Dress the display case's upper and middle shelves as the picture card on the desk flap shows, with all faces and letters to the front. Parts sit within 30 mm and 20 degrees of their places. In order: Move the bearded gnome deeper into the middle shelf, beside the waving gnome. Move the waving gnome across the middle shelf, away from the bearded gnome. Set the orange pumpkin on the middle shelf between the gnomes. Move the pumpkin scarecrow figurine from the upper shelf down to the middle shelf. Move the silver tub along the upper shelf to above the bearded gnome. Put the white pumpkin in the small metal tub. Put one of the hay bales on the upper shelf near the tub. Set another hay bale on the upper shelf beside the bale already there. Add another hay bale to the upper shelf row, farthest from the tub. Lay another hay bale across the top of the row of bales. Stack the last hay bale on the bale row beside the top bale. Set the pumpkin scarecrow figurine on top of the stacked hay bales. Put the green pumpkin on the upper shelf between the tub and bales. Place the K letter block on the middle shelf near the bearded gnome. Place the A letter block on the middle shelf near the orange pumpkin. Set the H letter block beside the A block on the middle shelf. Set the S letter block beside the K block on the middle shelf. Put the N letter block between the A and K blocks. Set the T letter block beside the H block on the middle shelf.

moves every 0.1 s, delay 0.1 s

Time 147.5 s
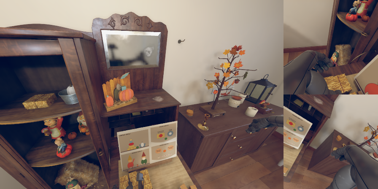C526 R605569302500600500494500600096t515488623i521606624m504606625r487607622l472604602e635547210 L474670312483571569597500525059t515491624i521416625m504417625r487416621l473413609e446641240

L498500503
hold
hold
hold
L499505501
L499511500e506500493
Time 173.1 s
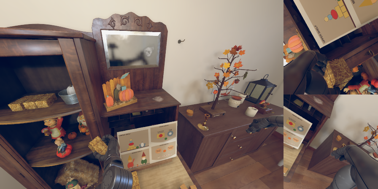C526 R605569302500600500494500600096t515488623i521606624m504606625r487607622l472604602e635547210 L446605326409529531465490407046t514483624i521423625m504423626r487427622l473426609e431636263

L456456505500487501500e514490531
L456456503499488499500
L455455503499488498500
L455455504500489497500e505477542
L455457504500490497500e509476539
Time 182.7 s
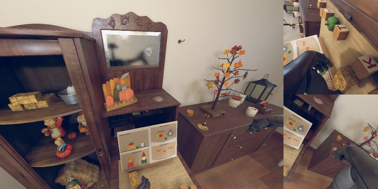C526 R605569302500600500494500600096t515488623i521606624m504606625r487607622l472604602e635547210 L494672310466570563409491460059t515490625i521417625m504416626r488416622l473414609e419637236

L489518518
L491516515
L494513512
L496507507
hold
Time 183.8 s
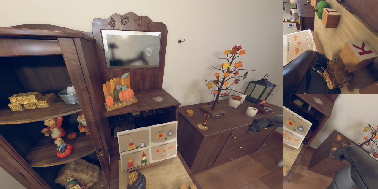C526 R605569302500600500494500600096t515488623i521606624m504606625r487607622l472604602e635547210 L490680318466570562409491460048t515485625i521422625m504422626r488421622l473420610e418637239

Lt500495499i500503500m501502499r500504500l500502500
Lt501489499i500507500m501505499l500505500
Lt501485498i500508499m500505499
hold
Lt501485498i500509499m500506499l500502500
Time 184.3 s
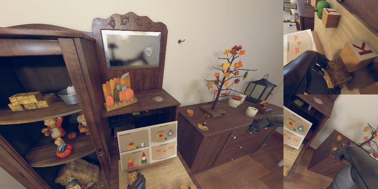C526 R605569302500600500494500600096t515488623i521606624m504606625r487607622l472604602e635547210 L490680318466570563409491460046t515484624i521423626m504423625r487426622l473425610e418637239

Lt500485498
L500495501
L500487501
L500481501
L499482501
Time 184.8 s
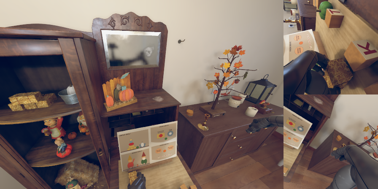C526 R605569302500600500494500600096t515488623i521606624m504606625r487607622l472604602e635547210 L490677318466570563409491460046t515484624i522423626m504423626r487427622l473427610e418637239

L499486501
hold
hold
hold
L498490502501495501500
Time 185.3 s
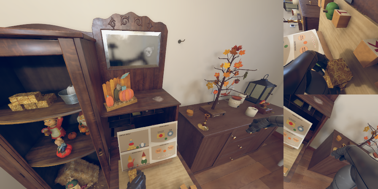C526 R605569302500600500494500600096t515488623i521606624m504606625r487607622l472604602e635547210 L490672318466570563409491461046t515484624i522423626m504423626r487427622l473427610e417637240

L496479502503490502500e514505497
L491468503505485503500
L484463504506482504500
L477461505507481505500
L472461506508481505500
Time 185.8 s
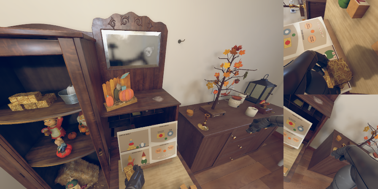C526 R605569302500600500494500600096t515488623i521606624m504606625r487607622l472604602e635547210 L485659319451564558419491442046t515484624i522423626m504423626r487427622l473427610e423639238

L468463507508482505500
L466463507509482506500
L464461507509482506500
L462459507508481506500
L461458508508481506500e508501514
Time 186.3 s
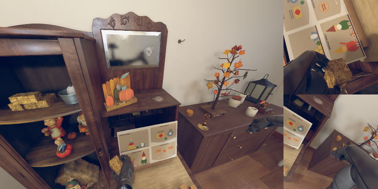C526 R605569302500600500494500600096t515488623i521606624m504606625r487607622l472604602e635547210 L466638321427550546444495417046t515484624i522423626m504423626r487427622l473427610e430640238

L461457507507482507500e507500519
L461454507506483507500
L461454506505483506500
L461453506505483505500
L462453506504484505500
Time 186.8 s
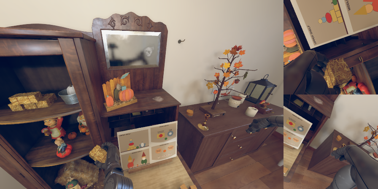C526 R605569302500600500494500600096t515488623i521606624m504606625r487607622l472604602e635547210 L449618323413539529469500405046t515484624i522423626m504423626r487427622l473427610e433640246

L463453506504486506500
L462452506503488506500e499491539
L461453506502489506500e494488540
L460453506501491507500e490485540
L460455507501493508500e489485534
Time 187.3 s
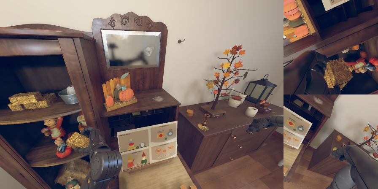C526 R605569301500600500494500600096t515488623i521606624m504606625r487607622l472604602e635547210 L430595325405530511490503401046t515484624i522423626m504423626r487427622l473427610e434637263

L459455507501494508500e496487528
L458456507500496508500e496487524
L458458508499497508500e500488522
L457459509499499509500e491486521
L457461511499499509500
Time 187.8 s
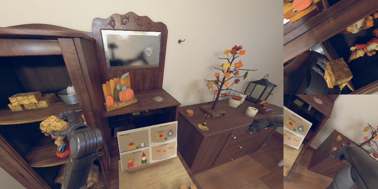C526 R605569301500600500494500600096t515488623i521606624m504606625r487607622l472604602e635547209 L408571328401516503498502400046t515484624i522423626m504423626r487427622l473427610e431629279

L456462513499500508500
L456463515499500507500
L455464517500500506500
L454464520500499505500
L454467524500498503500
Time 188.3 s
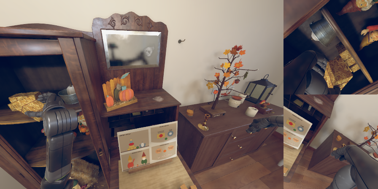C526 R605569301500600500493500600096t515488623i521606624m504606625r487607622l472604602e635547209 L389554334400505502499500400046t515484624i522423626m504423626r487427622l473427610e421620287

L454469529500497501500
L456472534500496498500
L458475537500495495500
L463480538500494492500
L467484537500493491500
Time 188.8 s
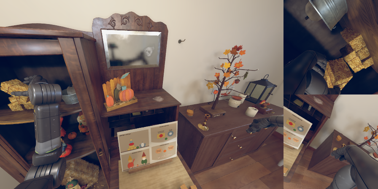C526 R605569301500600500494500600096t515488623i521606624m504606625r487607622l472604602e635547209 L366539351401510493507500400046t515484624i522423626m504423626r487427622l473427610e412601300

L473489535501493490500
L476492534501492489500
L479496532501492487500t501485498i499509498r501502499
L480499531501492486500
L481503531502493485500
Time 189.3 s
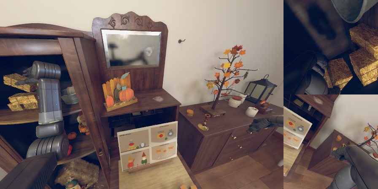C526 R605569301500600500494500600096t515488623i521606624m504606625r487607622l472604602e635547209 L355537364406527481520498402046t515484624i521423625m504423626r488427621l473427610e414585308

L483507530502493483500
L485511527502492481500r500501500
L487515523503492481500
L490520517504493481500
L492524512504495481500
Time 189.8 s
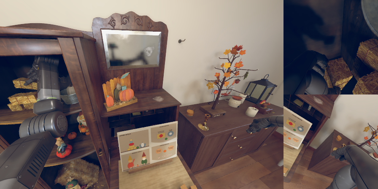C526 R605569301500600500494500600096t515488623i521606624m504606625r487607622l472604602e635547209 L347544378424557470532493406046t516484624i521423625m504423626r488427621l473427610e416558313

L495525507504496485500
L497523503503498489500
L499519501502499494500
L500514500
hold
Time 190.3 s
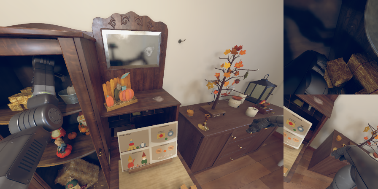C526 R605569301500600500494500600096t515488623i521606624m504606625r487607622l472604602e635547209 L346555380436570470534491406046t516484624i521423625m504423626r488428621l473427610e414555313

hold
L500501499
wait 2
Lt500492499i500504499m500503499r501500500
L500500500t501500500i501500500m500501500r501500500
Lt500501500i500499500m500499500r500499500l500499500
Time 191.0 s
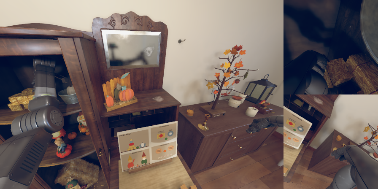C526 R605569301500600500494500600096t515488623i521606624m504606625r487607622l472604602e635547209 L346556380435570470534491406046t515484624i521423625m504423626r488427621l473427610e414557313

Lt500502500i500499500m500498500r500498500l500498500
Lt500502500i500498500m500498500r500497500l500497500
Lt500503500i500497500m500497500r500496500l500496500
Lt500505500i500495500m500495500r500491500l500492500
Lt500503500m500495499r500489500
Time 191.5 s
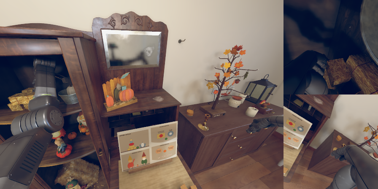C526 R605569301500600500494500600096t515488623i521606624m504606625r487607622l472604602e635547209 L347556380436570470534491406052t515487624i521420625m504420626r488424621l473424610e414557313

Lm500498499r500491500l500494500
L499499499r500497500l499496500
Lr500501500
hold
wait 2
L501494500
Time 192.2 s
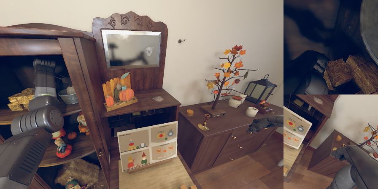C526 R605569301500600500494500600096t515488623i521606624m504606625r487607622l472604602e635547209 L346556380436570470534491406059t515490624i521416625m504416625r488415621l472414610e414557313

L503485502
L505478504
L505477504
L504484503
L502491501
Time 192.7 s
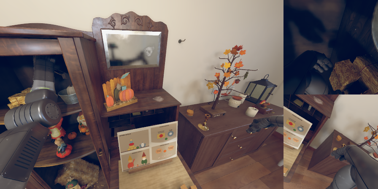C526 R605569301500600500494500600096t515488623i521606624m504606625r487607622l472604602e635547209 L348549381436570470534491407059t515490624i521416625m504416625r488415621l472414610e415548312

hold
hold
hold
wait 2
L500499498
hold
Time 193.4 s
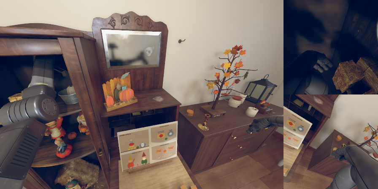C526 R605569301500600500494500600096t515488623i521606624m504606625r487607622l472604602e635547209 L349547382436570470534491406059t515490624i521416625m504416625r488415621l472414610e415545312

hold
hold
L502495499500501505500t500503500i500497500m500497500r500497500l500497499
L505492498500503510500t500508500i500491500m500492500r500492500l500493498
L511493494500507512500t500513500i500487500m500487500r500487500l500490497
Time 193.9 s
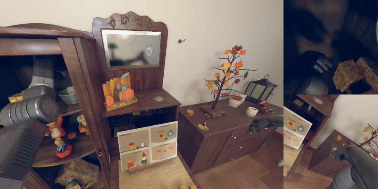C526 R605569301500600500494500600096t515488623i521606624m504606625r487607622l472604602e635547209 L349547382434569470534492406061t515491624i521415625m504415625r488415621l472413609e416547312

L515497489500510512500t500516499i500485500m500484500r500484500l500489496
L518502482501514510500t500517497i500484497m500483499r500487499l500487493
L519506476503517508500t500513496i500489496m500487498r500488498l500491495
L518509471503518506500t500507497
L518511468503518504500i500494497
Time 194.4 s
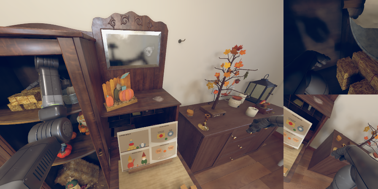C526 R605569301500600500494500600096t515488623i521606624m504606625r487607622l472604602e635547209 L355546376419556486517499401096t515513622i521395624m504392624r487393620l473397603e419573313

L517513466503518502500l499496497
L518515463504519500500
L518517459504519500500l500498498
L517519454504520499500e503535483
L516521450504519498500l500498499e504530483
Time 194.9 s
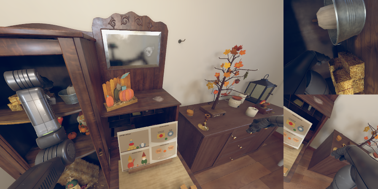C526 R605569301500600500494500600096t515488623i521606624m504606625r487607622l472604602e635547209 L366553359417552520481506402096t515516621i521393624m504389623r487390620l473395602e419599304

L515522448504519497500l499498499e504526484
L514523447503518496500l499498498e503521486
L513525447503517495500l499497498
L511525451502515495500l500498499e491521479
L509525456502514496500e474528461
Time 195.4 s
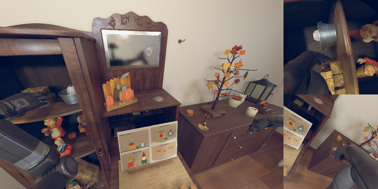C526 R605569301500600500494500600096t515488623i521606624m504606625r487607622l472604602e635547209 L373563337428553545455513412096t515516621i521393624m504389623r488390620l472394601e421609298

L506525462501512496500l500499499e471530453
L504526467500511496500e481527456
L502532476500510496500e495529456
L501541484500510497500e504534446
L499547497499509499500e510536437
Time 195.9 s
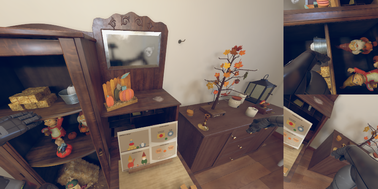C526 R605569302500600500494500600096t515488623i521606624m504606625r487607622l472604602e635547210 L377577320441555560438518423096t515516621i521393624m504389623r487389620l472392599e413623279

L497548510498506501500e511529436
L496549521498503502500e516522451
L497548527498501502500
L500548531497498503500e526512483
L503548533496497503500e518509476
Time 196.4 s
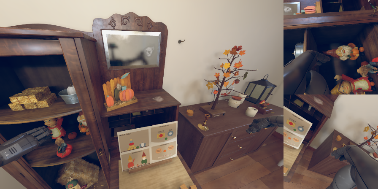C526 R605569302500600500494500600096t515488623i521606624m504606625r487607622l472604602e635547210 L377602326446556563432515429096t515516621i521393624m504389623r487389620l472392599e423637253

L508550531496495503500e509507466
L512552526495494503500e504505462
L515554522495492503500e503503466
L515553519495491502500e502501473
L511551518495492501500e499500483
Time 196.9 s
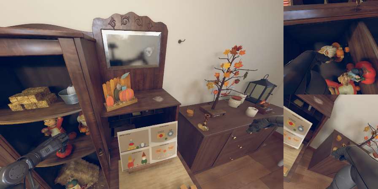C526 R605569302500600500494500600096t515488623i521606624m504606625r487607622l472604602e635547210 L380625337438557554438506422096t515516621i521393624m504389623r487389620l472392599e425639240

L504544517495493500500e498499495
L498533514495495499500e494498501
L494520510e490497502
L494510506498499499500e490498501
hold
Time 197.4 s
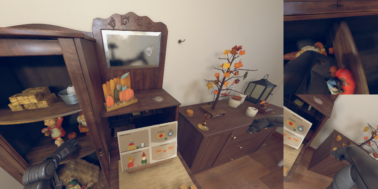C526 R605569301500600500494500600096t515488623i521606624m504606625r487607622l472604602e635547209 L382644344433561543446500416096t515516621i521393624m504389623r488389620l472392599e423639236

L499500501
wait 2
L499500501
hold
L499501502
L499501503
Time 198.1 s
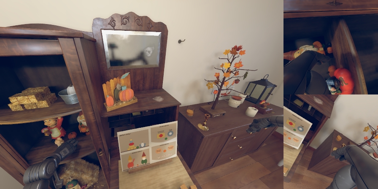C526 R605569301500600500494500600096t515488623i521606624m504606625r487607622l472604602e635547210 L381645344433562542447500415096t515516621i521393623m504389623r488389620l472392599e422638236

hold
hold
hold
L492506504
L486513508
L481517511
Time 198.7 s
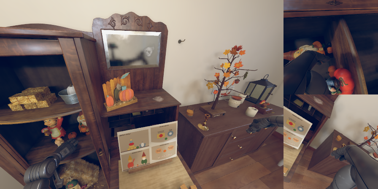C526 R605569302500600500494500600096t515488623i521606624m504606625r487607622l472604602e635547210 L380646345433562542447500415096t515516621i521392623m504389623r488389620l472392599e421638237

L481517512
L482516511
L484514510
L487512509
L489509507
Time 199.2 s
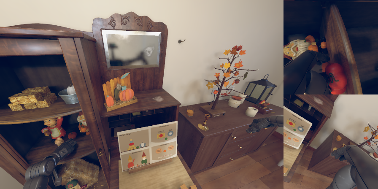C526 R605569301500600500494500600096t515488623i521606624m504606625r487607622l472604602e635547209 L372654350433562542447500415096t515516621i521392623m504389623r488389620l472392599e416636240

L493505505
hold
L500501501
hold
hold
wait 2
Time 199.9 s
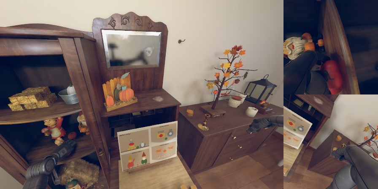C526 R605569301500600500494500600096t515488623i521606624m504606625r487607622l472604602e635547210 L369656352433562542447500415096t515516621i521392623m504389623r488389620l472392599e414635242

L501500501
hold
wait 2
Lt500499501i500505502m500503502r500502501l500503502
Lt500494503i500510502m500509502r500508502l500507505
Lt500490504i500512502m500513502r500512502l500509506
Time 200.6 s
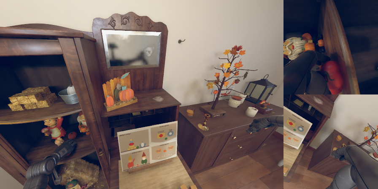C526 R605569301500600500494500600096t515488623i521606624m504606625r487607622l472604602e635547210 L369656352433562542447500415096t515516621i521395625m504391624r488391620l472393600e415635242

Lt500490503i500512500m500512501r500510501l500508504
Lt500491501i500498500m500512500r500511500l500507503
Lm500511500r500511500l500505502
Lt500493500m500505500r500505500l500505502
Lt500499500i500501500m501500500r500502500l499500500
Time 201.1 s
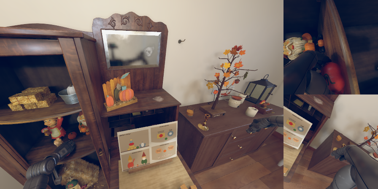C526 R605569301500600500494500600096t515488623i521606624m504606625r487607622l472604602e635547210 L369656352433562542447500415082t515502624i521400626m504410626r488410621l473409608e415635242

Lt500493501i500505501m500501500
Lt500485501i500509501m500504499
Lt500477500i500512501m500507499
Lt500480500m500509499
L500498500t501479500i499511501m500511500r500502500l500499500
L500491500e502501502
